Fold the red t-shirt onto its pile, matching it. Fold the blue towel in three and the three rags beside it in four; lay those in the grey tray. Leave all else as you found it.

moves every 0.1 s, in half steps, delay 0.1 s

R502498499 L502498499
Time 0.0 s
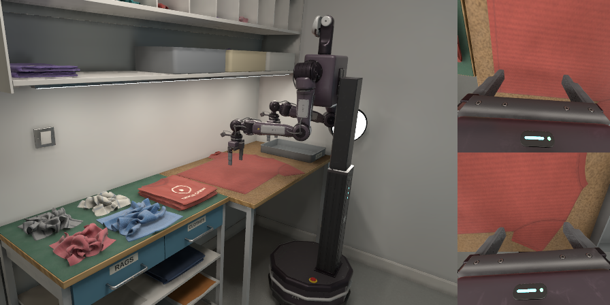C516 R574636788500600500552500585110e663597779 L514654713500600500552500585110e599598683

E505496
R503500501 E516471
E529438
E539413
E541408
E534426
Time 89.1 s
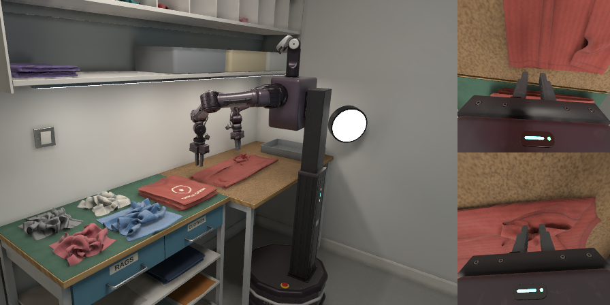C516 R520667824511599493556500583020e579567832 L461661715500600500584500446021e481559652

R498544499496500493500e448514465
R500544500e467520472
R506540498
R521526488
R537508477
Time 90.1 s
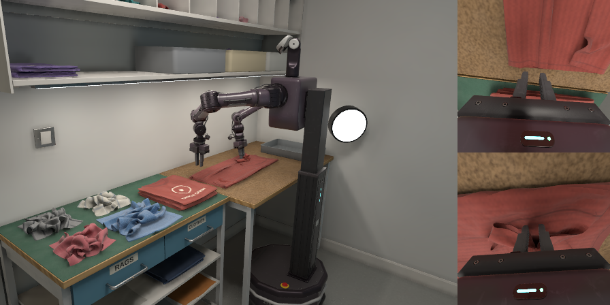C516 R530680817517598489556500583018e579571831 L461661715500600500584500446021e481559652

R542500473
R542500473
R542498473
R542498473
R542498473
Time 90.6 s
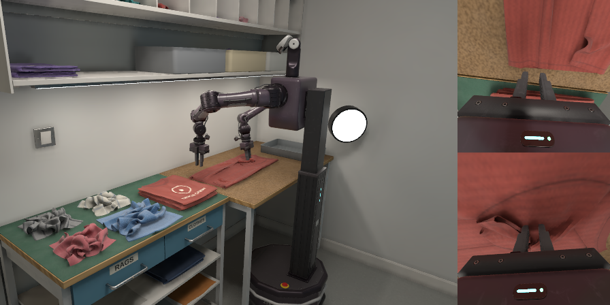C516 R540680810517598489556500583018e588571834 L461661715500600500584500446021e481559652

R542498473
R542500473
R542500473
R542498473
R540494474
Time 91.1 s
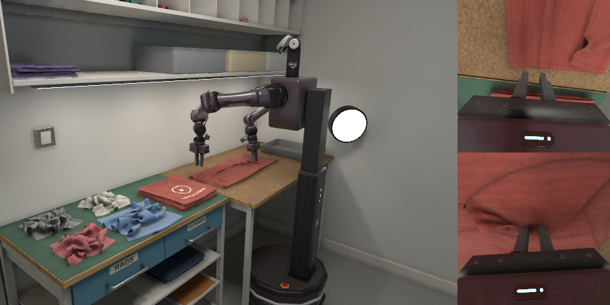C516 R552680803517598489556500583018e596572836 L461661715500600500584500446021e481559652

R535488478501500504500
R529476484505498509500
R523466487508500512500e529478508
R518460491510500512500
R516458498508500512503
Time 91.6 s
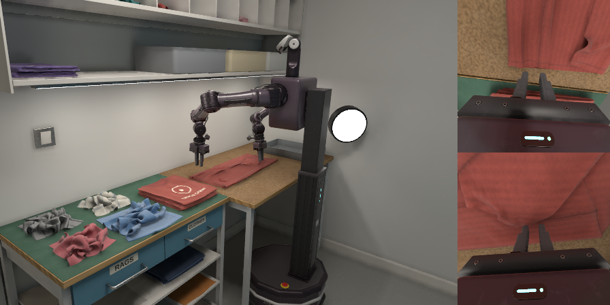C516 R560675797512599492555500583018e605569838 L461661715500600500584500446021e480559652

R511458509508500512500
R508460521508500512505
R505460526507500510500
R503458524507500510500
R504462520507500510500
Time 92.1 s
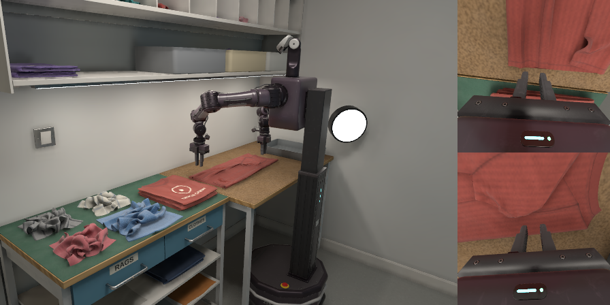C516 R563664801500600500555500583023e617563840 L461661715500600500584500446021e480559652

R503470518507500509500
R503478512504500505500
R502484508503500503503
hold
hold
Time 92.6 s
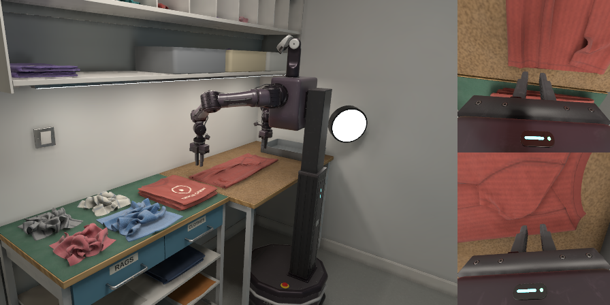C516 R563656805494600505555500583023e625560839 L461661715500600500584500446021e480559652

hold
R502500499500500500503
hold
hold
hold
B498498500
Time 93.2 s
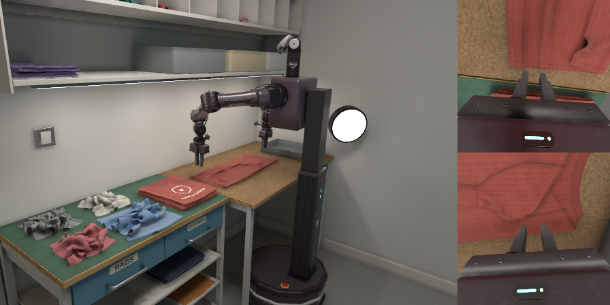C516 R563656805493600505555500583026e626560839 L461661715500600500584500446021e480559652

B490493499
R504498499 B479486497
L510494499500500500500 B468478495
B460472494
B454468493
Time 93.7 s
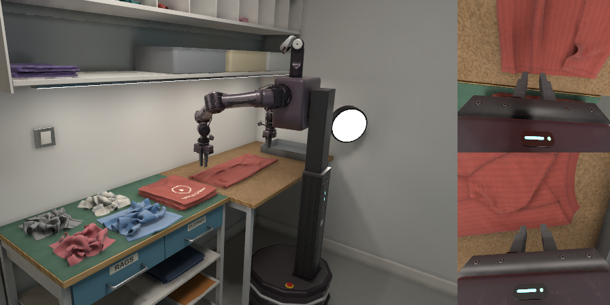C516 R573656806494600505556499583026e637559839 L470662716501600500583499445021e490559653

B450466493
B449465493
B451466493
B455469493
B460473494
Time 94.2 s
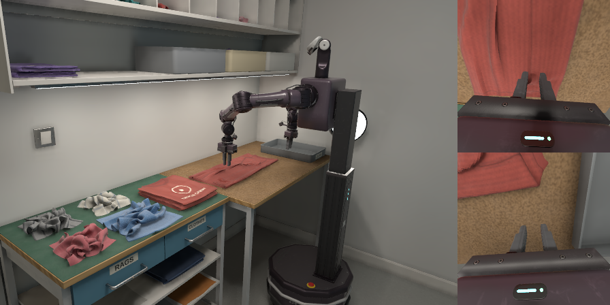C516 R610656808493600505558500581026e673559840 L504661722501600500582499443021e521559658

B468478495
B477484496
B488492498
hold
hold
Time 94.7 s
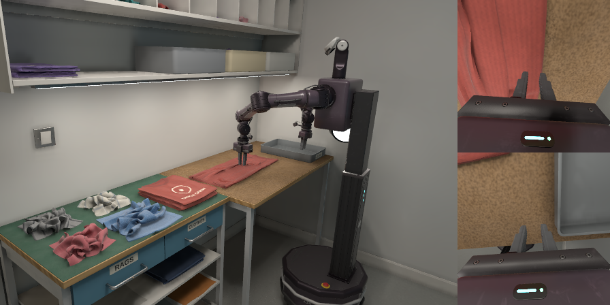C516 R631656809493600505560500580026e694560840 L524661725500600500581499441021e539559661

hold
hold
hold
hold
L502498499
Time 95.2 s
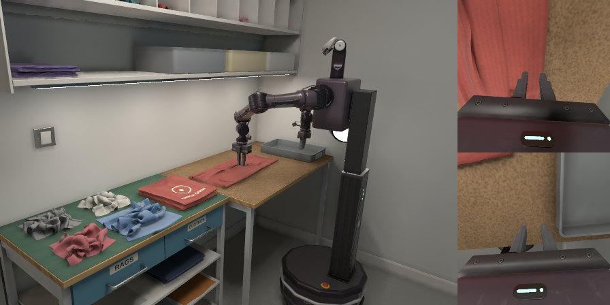C516 R629656809494600505560500580026e694559840 L523661724501600500581499441021e539559660

hold
hold
hold
R497498497 L503496508503496501500
R492498494 L504496518504490501500
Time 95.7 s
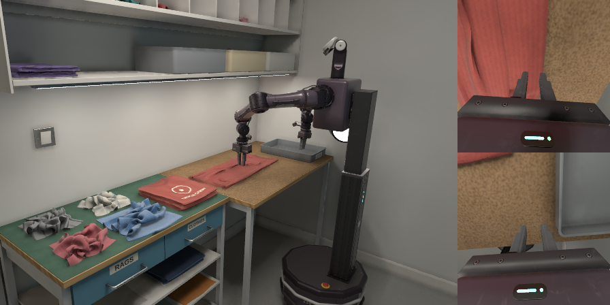C516 R630656809494600505560500580026e694560840 L523661725501600500581499441021e539559660

R482498491501500502500 L502496531504486501500
R475498489 L501496540507482502500
R471498489503500501500 L501496546509478501500
R471496489503498503500 L500494549509476501500
R468496488 L500494551510476503500
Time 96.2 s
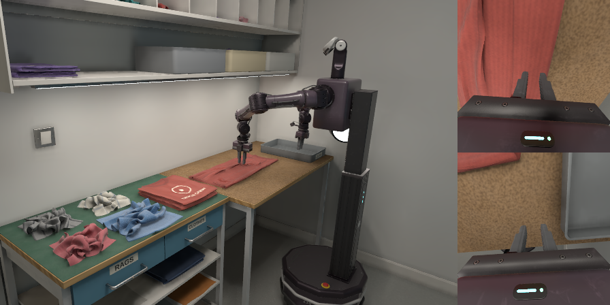C516 R624656807493600506560499580026e687561841 L523661734500600505589503454021e539561664

R468496488501500504500 L503494552510474503500
R468496488501500504500 L503494552509474501500
R470498487 L501492552509476501503
R468498488501500502500 L501494552510476503500
R468496488503500503500 L501494552510476503500
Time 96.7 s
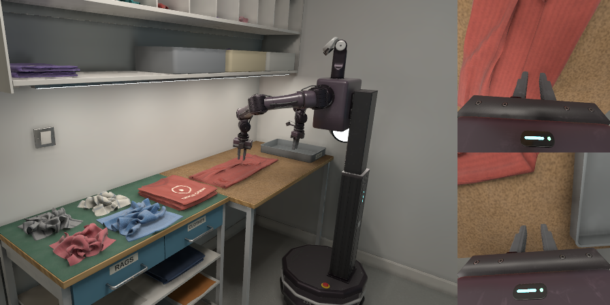C516 R615655804490599507559500581026e677562841 L523659748496599513597507477021e539563671

R468496488503498503500 L500494551510474503500
R468496488 L500492551511474502500e501504535
R470496487501500504500 L500494551509476501500
R468496488 L500494551509476501500
R468498486501500502500 L503494552510476503500
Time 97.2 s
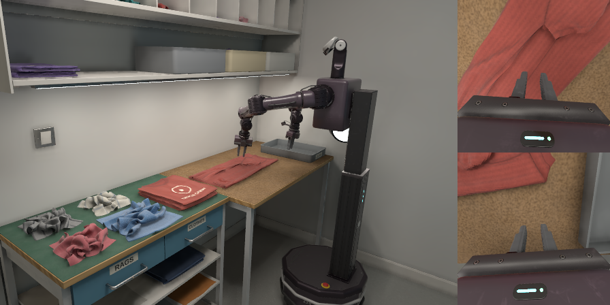C516 R606655801488599509558500581026e667563841 L523658763490597520599510502024e539565680

R468496486503498503500e459498493 L500492551510476503503
R470496487 L500492551509476501500
R468496488501500502503 L500494549509474501500
R468496488501500504500 L500494551510474503500
R468496488 L500492551510476503500
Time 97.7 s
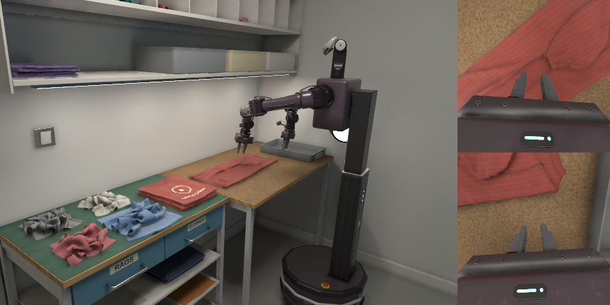C516 R596654798486598510558500582026e658564839 L523657778483595525596510526027e541568689

R470496487 L500492549511476502500
R468496488503500503500 L500492549511476502500
R468498488 L500494549510476503500
R468498486501498504500 L500492551510474503500
R470496487 L500492549509474501500
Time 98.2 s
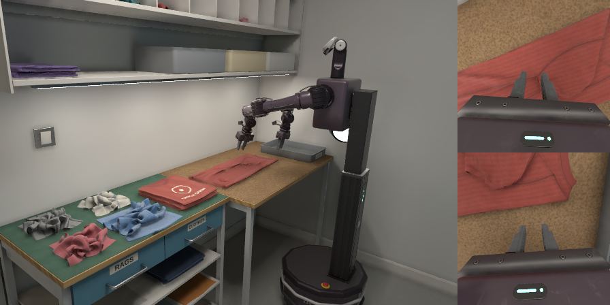C516 R587654795483598512558500582029e649564836 L522655792475592529587509549027e545571700

R470496487501500502500 L502492548509476501503
R468496488503500503500 L502494548510476503500e529502554
R468496486 L500494549510476503500e532498557
R468496486501498504500e472494486 L498490549510476503500
R468496488 L499490547510476503500
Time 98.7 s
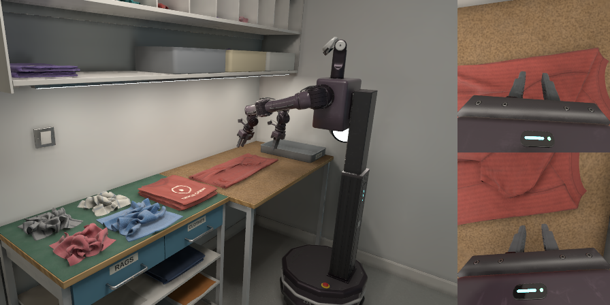C516 R578653792481597513557500582029e641565832 L522654807466589529572505569030e552573713

R473496488503500501500 L501492542509478501500
R480496490503500501500 L503496533507482502500
R483496493 L501496523505486503500
R489498493501500502500 L502496512504492501500
L501496504502496499500
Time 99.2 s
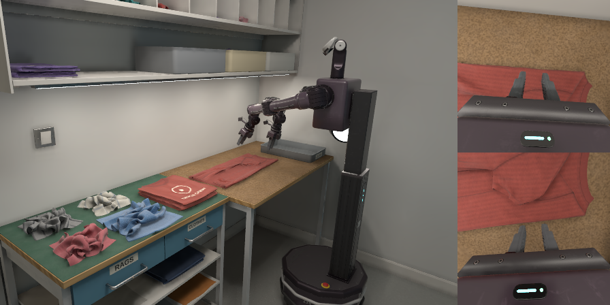C516 R571652790479597514557500582029e635564829 L522653818459587528558501582030e562573725

hold
hold
R501498497
hold
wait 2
L502496493
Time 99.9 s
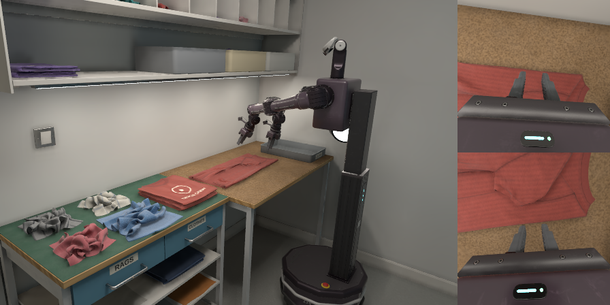C516 R570652790479597515557500582029e635564828 L522653819459587528556500583030e563573727

hold
L503498495
hold
hold
B500497500
B500487500
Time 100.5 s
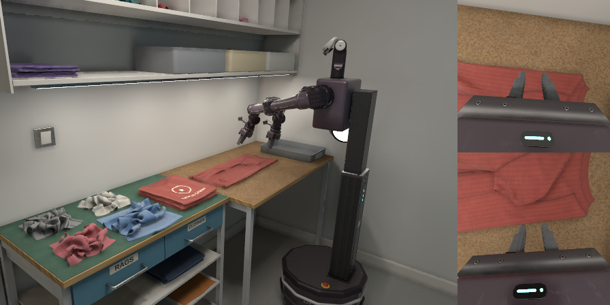C516 R570652790479597515557500582029e635564828 L522653819459587528556500583030e563573726

B501473500
B502461499
B502453499
B501450499
B501452499
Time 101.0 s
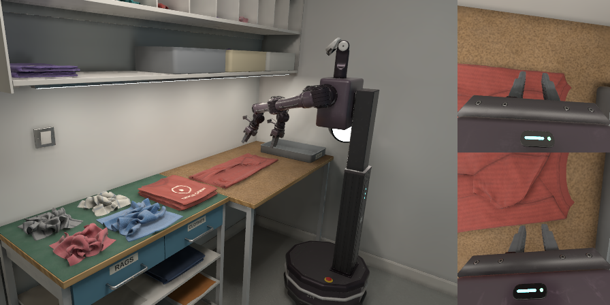C516 R580653806479597515557500582029e644564842 L532653835459587528557500582030e572573740

B501459499
B501470500
B501483500
hold
hold
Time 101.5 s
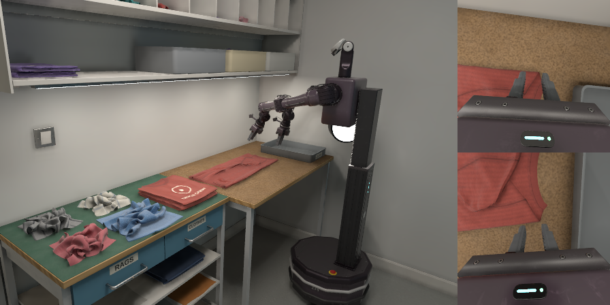C516 R590652821479597514557500582029e654564858 L542653850459587528557500582030e582573756

hold
hold
hold
hold
hold
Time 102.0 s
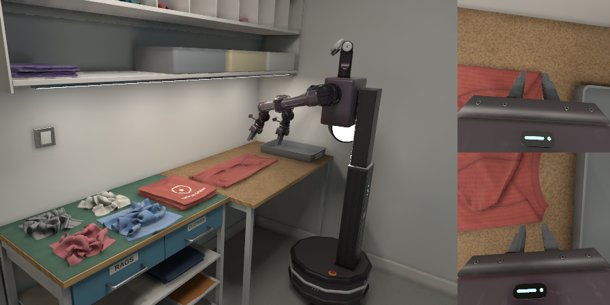C516 R589652820479597515557500582029e655564858 L541653849459587528557500582030e582573757

hold
hold
R501502496 L502500495
R501512497e499516498 L502512495e506516506
R502530499e499532498 L503528497e506532506
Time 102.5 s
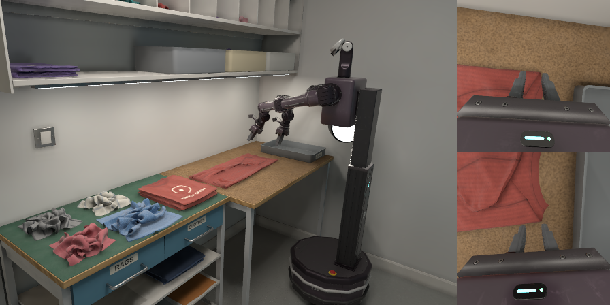C516 R589653820479597515557500582029e655565859 L541653849459587528557500582030e582573757

R502542499e499542498 L501540497e508542506
R499542498e499542498 L501542497e509542508
R501536497e497540499 L501538496e506538506
R501524497e498532501 L502522495e501530504
hold
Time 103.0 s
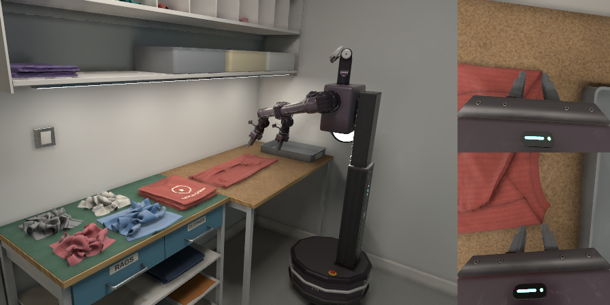C516 R590664820479597515557500582029e655575858 L541664849459587528557500582030e583583757

hold
hold
hold
R501500497
R501502497 L501502496
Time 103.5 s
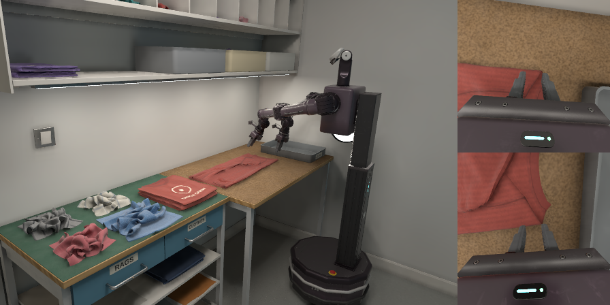C516 R589664820479597515557500582029e655576859 L542664849459587528557500582030e582585757

R499506498 L501506496
R497512497500500500503 L499512496
R494520496 L496518495
R493526498 L496522495500500500503
R493530498 L496526495
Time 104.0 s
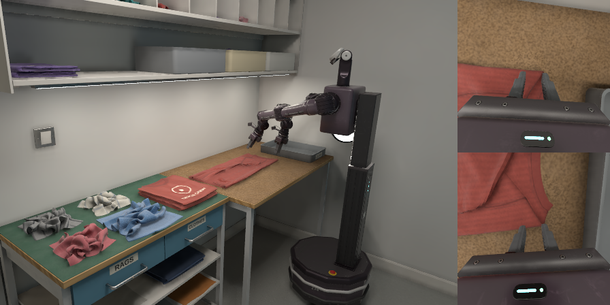C516 R588668820479597515557500582031e654578858 L540668849459587528557500582030e584586758

R493534498 L496530495
R492534496 L496532495501500502500
R494532496 L498528494
R499528496 L501524496
R502522499 L501518496e533514516
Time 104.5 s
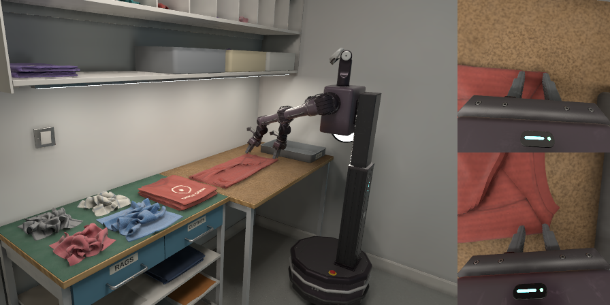C516 R586678820479597515557500582032e653583855 L539677849459587528557501582033e590590761

R502514499 L506514492e520510508
R499508498 L502508489e515504507
R499504496500498500500
R501500497
hold
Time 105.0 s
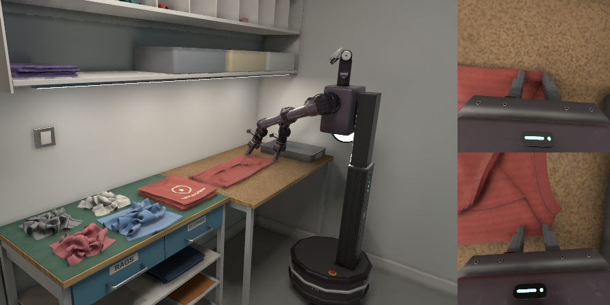C516 R586681820479597514556500583032e653585855 L539681850459587528557501582033e596592764

hold
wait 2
R501500497 L502498493
R501502497
R501504497 L504500492
R499504498 L502500495
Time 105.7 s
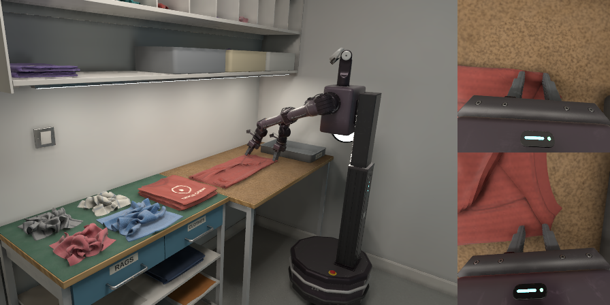C516 R586681820479597514556500583032e653585855 L538681850459587528557500582033e597592765

hold
R502502499 L502500493
R502502499
hold
R499504498
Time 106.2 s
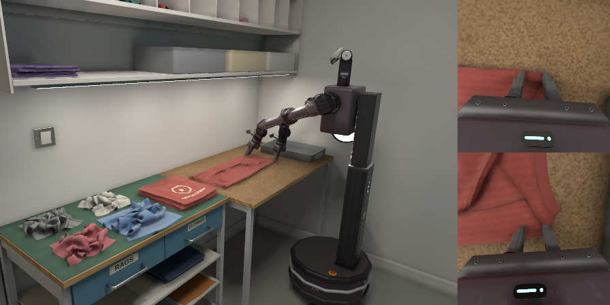C516 R586682820479597514556500583032e653585855 L538681850459587528557501582033e597592765

R499504498500500500496 L502500493502500499495
R501504497 L501502491
R499504496502500499490 L501500489500500500490
R498504494 L500500487
R498504494500500500496 L501502489500500500495
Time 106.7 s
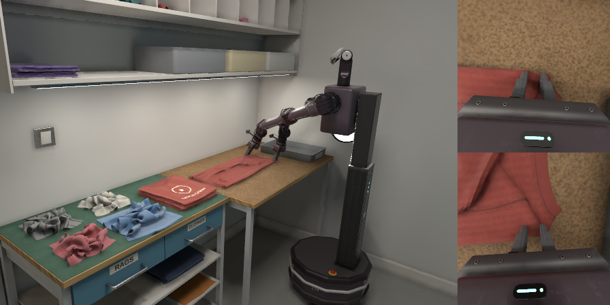C516 R586682820479597515556500583022e652586854 L538681850459587528557500582023e597592765

R498504494 L501502489
R498504494500500500495 L501502489502500499496
R497504492 L498502488
R498504494500500500495 L500502487499500498495
R498506494 L500502487
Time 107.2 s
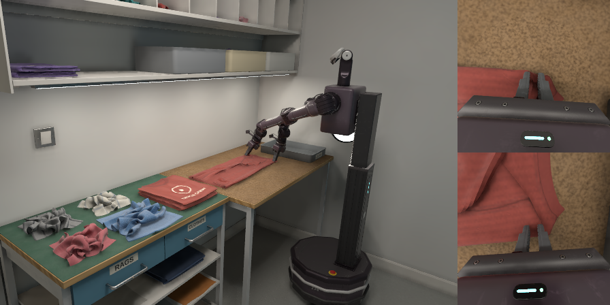C516 R585682819478597515556500583009e651586854 L537682849458586528557500582010e597592765

R498504494500500500497 L501504489500500500497
R497504492 L500504487
R497504492500500500495 L500502487
R497504492 L499504485
R498504494 L499504485
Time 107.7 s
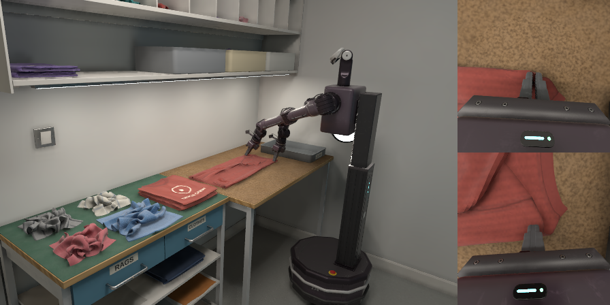C516 R584682818478596515556500583000e651586853 L537682848459586528557500582005e596592764

R498504494
R498504494 L497504486
hold
L499502485
hold
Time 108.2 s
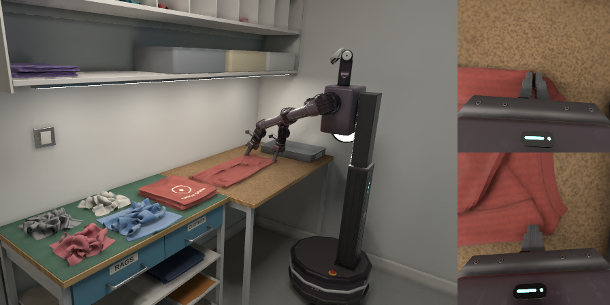C516 R584682818478596515556500583000e650586853 L536682848459586529557500582005e596592764

hold
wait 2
R498502494497500499500
R498498494497500497500
R499492496496500495500
R499486498496500495512
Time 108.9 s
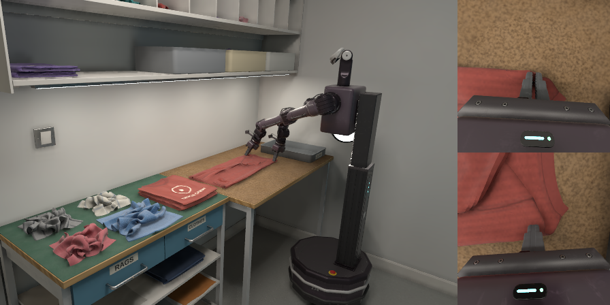C516 R584682817480597514556500583000e650586852 L536682848459586529557500582005e595592764

R499484498496500493500
R500486500495502491530
R500488500493502492500
R502490499493500492540
R501492502495500491527
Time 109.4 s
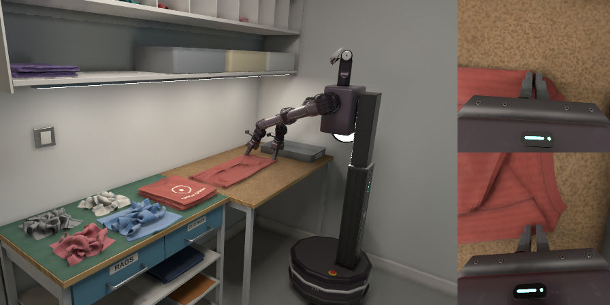C516 R584678817486599509557501582016e649585852 L536682848459586529557500582005e595592764

R501492502495500491518
R500494500
R500496500499500496500
hold
hold
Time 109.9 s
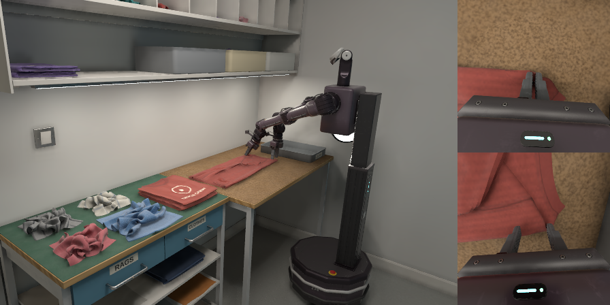C516 R584677818493600505557500582048e648584852 L536682848459586529557500582005e595592764

hold
hold
hold
hold
R499500496
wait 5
R501502497499498498500
R501506497497498497497
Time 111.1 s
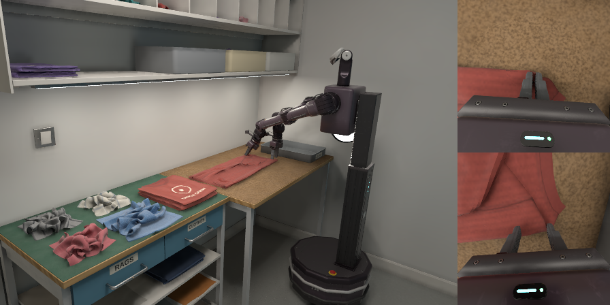C516 R584677818493600505557500582048e648584851 L536682848459586529557500582005e595592764

R499508496496500495500
R498510494496500495500
R497510492494500496500
R498510494494500496500
R501508496496500495497
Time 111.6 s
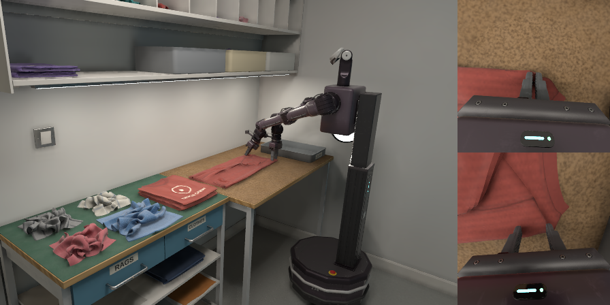C516 R584680817497600501556501583045e646585850 L536682848459586529557500582005e595592764

R501506496499500496508
hold
hold
hold
hold
hold
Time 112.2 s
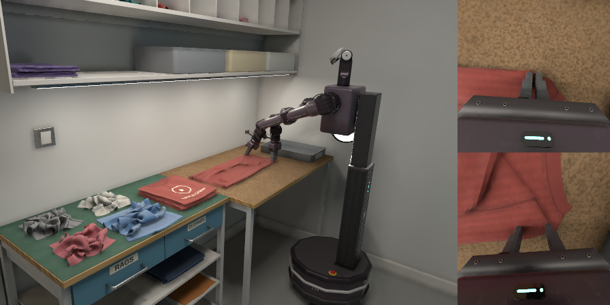C516 R583681817499600499556501583043e645586848 L536682848459586529557500582005e595592764

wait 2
R502500499501500504500
R500500500502500506500
R500500500504500507500
R499498498508500510500
R499498498508500510500
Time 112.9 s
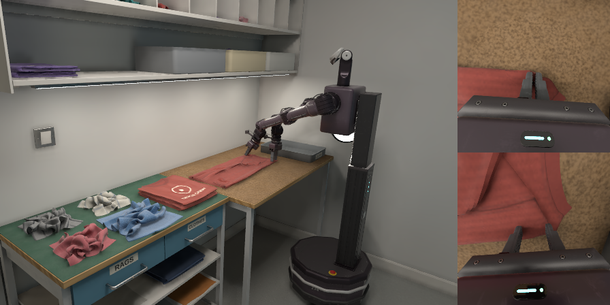C516 R583681817495600501556502583043e647586850 L536682848459586529557500582005e595592764

R499498498508500510500
R499500498504500507500
R501500497504500505500
hold
hold
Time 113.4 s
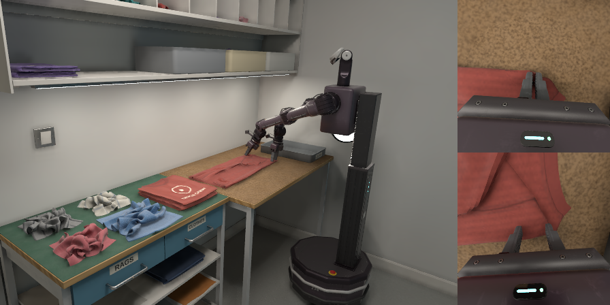C516 R583681817488599506556502583043e649586851 L536682848459586529557500582005e595592764

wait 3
R499500498
R499504498
R499506498
R499508498
R500508500
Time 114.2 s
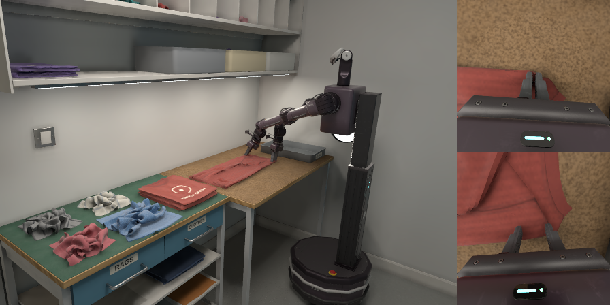C516 R583682817487599506556502583043e649587851 L536682848459586529557500582005e595592764

R500508500
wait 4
R499506498500500500495
hold
R497506497500500500490
R496506495
